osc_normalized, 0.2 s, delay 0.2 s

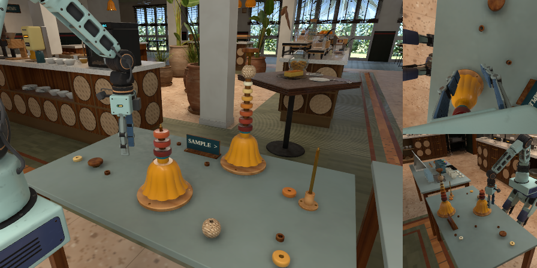R 472 109 161, -2 2 -100, 87 49 0, 63. Base. Camera -106 -493 524, 81 44 -38, 48 -88 0

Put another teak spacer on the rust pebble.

[0.019, 0.274, -0.196, -0.013, -0.005, -0.024, 0.39, 0.000, 0.000, 0.000]
